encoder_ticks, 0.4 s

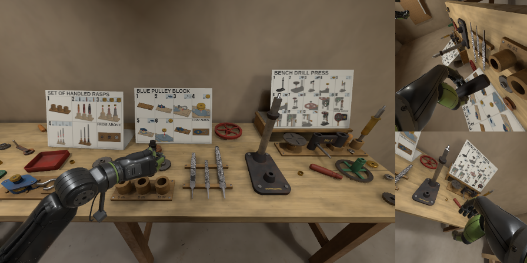R joints 79 99 -30 125 -85 101 -139, 295 -418 327, 0 0 -100, 96 -26 0, 48, tips 15 15 124, 21 78 125, 4 78 125, -12 79 122, -27 81 109. L joints 20 42 -17 132 48 -52 -69, 496 151 171, 94 0 -34, 1 100 2, 26, tips 14 -25 124, 23 -66 125, 6 -67 125, -10 -43 56, -22 -42 51. Torso joints 355. Base. Camera 108 -2 542, 82 -1 -57, -2 -100 0
2942,3178,1710,3473,1082,3200,472,48,15,15,124,21,78,125,4,78,125,-12,79,122,-27,81,109,2279,2524,1854,3545,2595,1453,1257,26,14,-25,124,23,-66,125,6,-67,125,-10,-43,56,-22,-42,51,355,0,0,2048

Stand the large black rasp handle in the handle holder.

2943,3178,1710,3473,1082,3200,472,48,15,15,124,21,78,125,4,78,125,-12,79,122,-27,81,110,2125,2465,1849,3569,2428,1660,1150,11,16,-42,120,22,-57,123,6,-58,122,-10,-43,56,-21,-42,51,355,0,0,2048
